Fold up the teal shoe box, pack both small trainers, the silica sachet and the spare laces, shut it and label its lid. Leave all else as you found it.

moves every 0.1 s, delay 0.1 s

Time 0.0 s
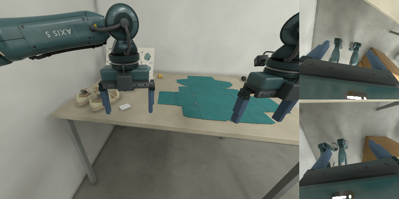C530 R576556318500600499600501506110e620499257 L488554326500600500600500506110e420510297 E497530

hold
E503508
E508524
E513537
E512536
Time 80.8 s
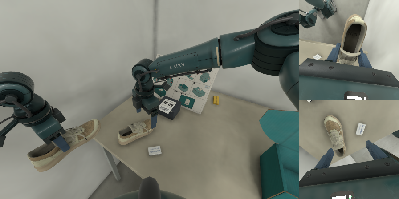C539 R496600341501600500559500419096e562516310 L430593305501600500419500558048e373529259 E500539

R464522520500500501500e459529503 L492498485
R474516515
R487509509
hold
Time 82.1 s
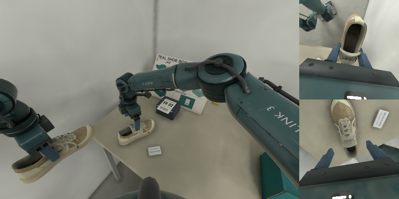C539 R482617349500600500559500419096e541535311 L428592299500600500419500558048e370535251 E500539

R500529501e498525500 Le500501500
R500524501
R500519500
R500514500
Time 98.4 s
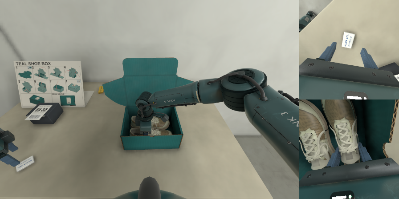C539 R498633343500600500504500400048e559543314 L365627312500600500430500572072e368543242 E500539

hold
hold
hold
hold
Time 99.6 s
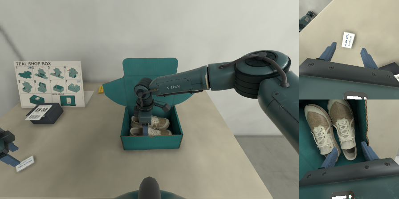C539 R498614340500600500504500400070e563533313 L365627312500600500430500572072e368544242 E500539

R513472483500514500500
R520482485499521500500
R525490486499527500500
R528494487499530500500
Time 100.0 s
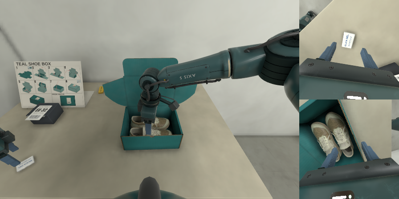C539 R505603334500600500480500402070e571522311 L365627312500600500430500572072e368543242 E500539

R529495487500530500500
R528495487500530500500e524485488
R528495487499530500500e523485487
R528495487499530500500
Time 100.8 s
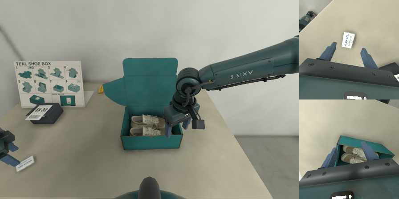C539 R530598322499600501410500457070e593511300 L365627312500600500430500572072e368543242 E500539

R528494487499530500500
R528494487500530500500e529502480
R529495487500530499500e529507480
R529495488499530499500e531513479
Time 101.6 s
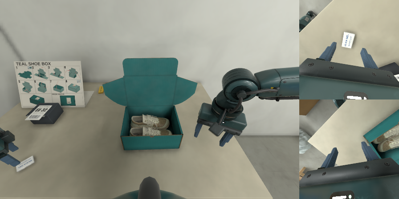C539 R554594311500600500411499546070e618516281 L365627312500600500430500572072e368543242 E500539

R519496491499521500500
R512498495499513500500e509508488
R505499498500505499500e504506496
hold
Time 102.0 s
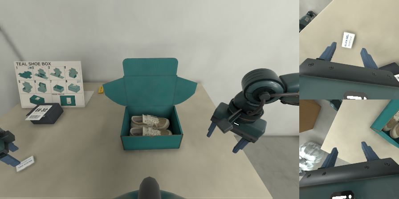C539 R562592308499600500427500568070e626521272 L365627312500600500430500572072e368543242 E500539

hold
hold
hold
L501513497
L502527495
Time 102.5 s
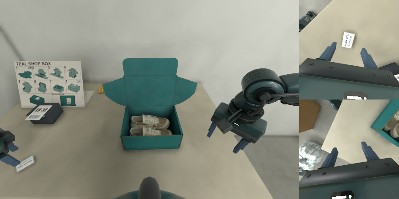C539 R562592308500600500426500568070e626521272 L365627312500600500430500572072e368543242 E500539

L501531496
L500528499
L501522500
L501515500
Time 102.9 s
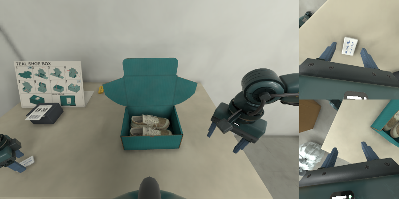C539 R562592308500600500426500568070e626521272 L365639310500600500430500572072e369544246 E500539

L500507500
hold
hold
L499501499500500500466
L499500499
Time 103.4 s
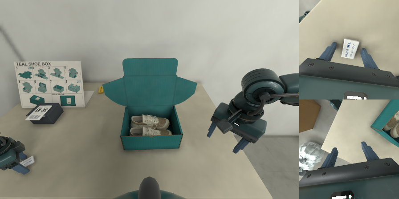C539 R562592308500600500426500568070e626521272 L366642311500600500430500572072e369544249 E500539

R500500500
L500500500
hold
hold
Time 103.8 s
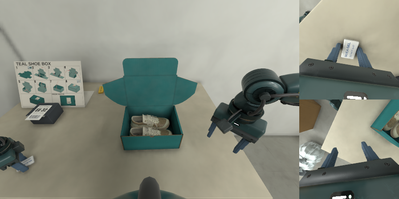C539 R562592308500600500426500568070e626521272 L365642310500600500431500572044e369544248 E500539

hold
hold
L500490500500500500496
L500480500
L500469500500500500496
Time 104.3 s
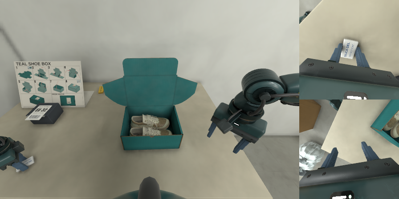C539 R562592308500600500426500568070e626521272 L366640310500600500430500572038e369544247 E500539

L500462500
L500464500500500501496
L500471499
L500484499500500500506
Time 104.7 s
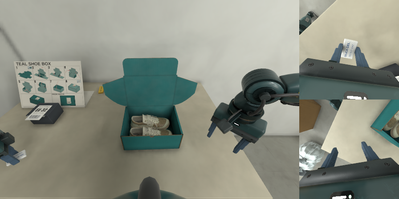C539 R562592308500600500426500568070e626521272 L366626310500600500430500572036e368544240 E500539

hold
hold
L500501501500500500506
L502500501500501500500
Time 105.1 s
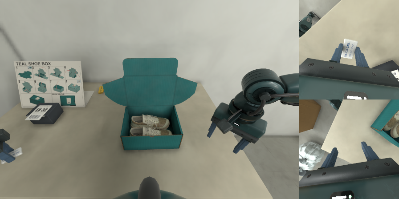C539 R562592308500600500426500568070e626521272 L366622310500600500430500572036e368544238 E500539

L512497504500506500500
L525495508500511500500
L539492512500517500500
L549489515500521500500
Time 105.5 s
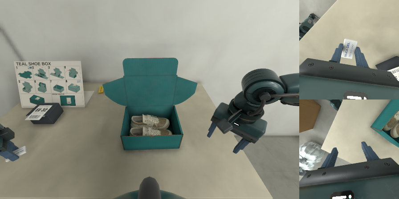C539 R562592308500600500426500568070e626521272 L371621312500600500437500577035e368543240 E500539

L553489516500523500500
L554489517500524500500
L554489516500524500500
L554488516500523500500
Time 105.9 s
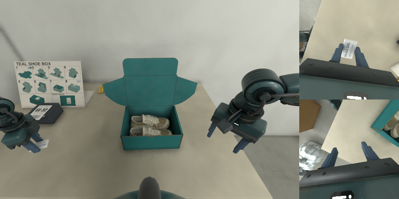C539 R562592308500600500426500568070e626521272 L393616319500600500466500594035e370542250 E500539

L554488516500523500500e512492538
L554488517500523499500e515491540
L554488517500524499500e520490543
L554489516500524500500e522490541
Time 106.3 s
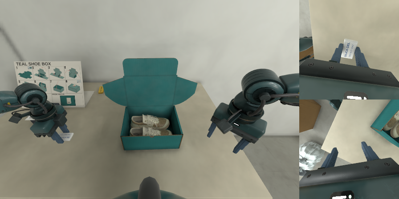C539 R562592308500600500426500568070e626521272 L417611327500600500501500600035e375539267 E500539

L554489516500523500500
L554489516500523500500
L553488517500523500500
L554488517500523499500
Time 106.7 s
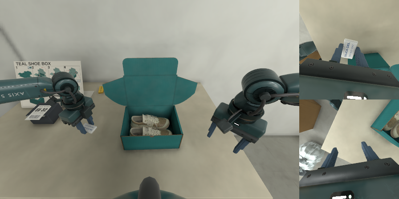C539 R562592308500600500426500568070e626521272 L440606334499600500536500593035e386535285 E500539

L554489517500524499500
L554489516501524500500e541494531
L554490516501523500500e544492528
L554492515500523500500
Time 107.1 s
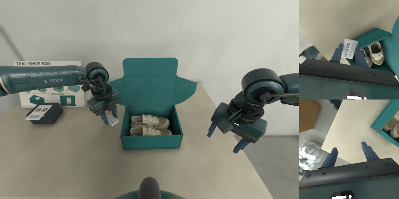C539 R562592308500600500426500568070e626521272 L464601341500600500567500575035e403533300 E500539

L554500513500523499500
L555507511500524499500
L554512510501524500500
L555514510501523500500
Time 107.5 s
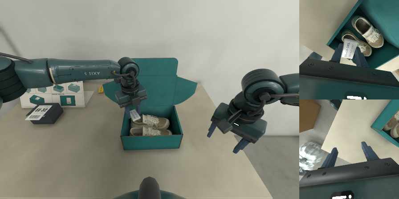C539 R562592308500600500426500568070e626521272 L488601347500600499588500547035e424533310 E500539

L554515510501523499500
L550517509501521499500
L537522508501516500500
L524528507500510500500
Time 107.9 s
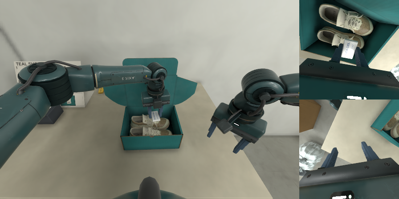C539 R562592308500600500426500568070e626521272 L511607351500600500599500514035e447540314 E500539

L512535507500505500500
L504538506
L500533504501501500500
L500526502
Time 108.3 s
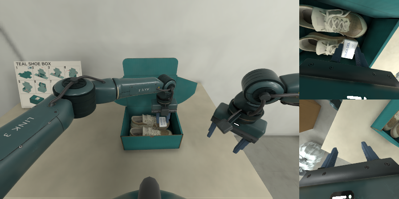C539 R562592308500600500426500568070e626521272 L518621354500600499600500504035e458549313 E500539

L500518501
L499512501
L500506501
hold
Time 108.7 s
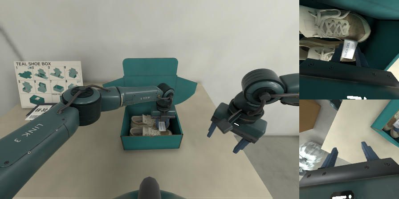C539 R562592308500600500426500568070e626521272 L518630355500600500600500503036e460554312 E500539

hold
hold
L499502500500499499520
hold
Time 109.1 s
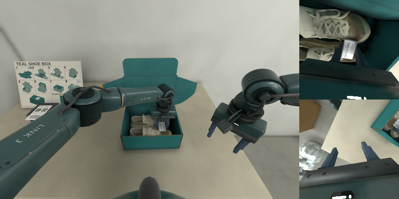C539 R562592308500600500426500568070e626521272 L518630355500600500600500503037e460554312 E500539

L499500500500500500500
hold
hold
hold
L500491499
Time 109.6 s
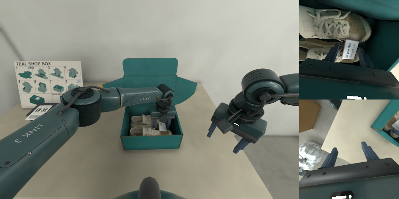C539 R562592308500600500426500568070e626521272 L518630355500600500600500504055e460554312 E500539

L500475497
L500462496
L498457495
L490461490
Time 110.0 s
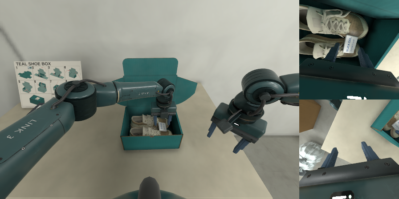C539 R562592308500600500426500568070e626521272 L518621354500600500600500504055e457549313 E500539

L476470484
L464479478e453478500
L456486475e447481496
L451489472e445487492
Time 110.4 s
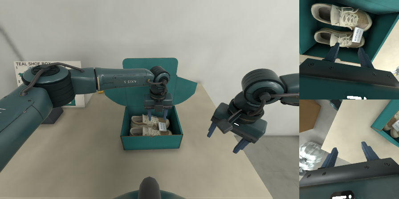C539 R562592308500600500426500568070e626521272 L509607347500600501600500504055e442539314 E500539

L450490472
L451490472
L451490471
L450491471
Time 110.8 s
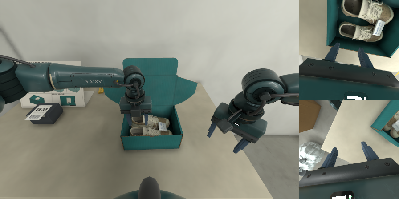C539 R562592308500600500426500568070e626521272 L488602335501600501600499504055e418533308 E500539

L450491472500500501500
L450490472e454493466
L450490472e455494461
L450491472
